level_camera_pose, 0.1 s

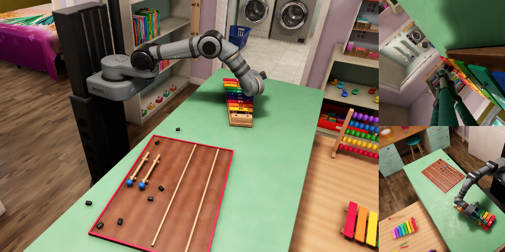R 308 587 1263, 14 30 94, -4 95 -29, 2. Base. Camera 665, 1 58 81, 100 -2 0
R577647566514530594496595471002 B500500500

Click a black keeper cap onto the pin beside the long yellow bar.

R577644565514530594495595471021
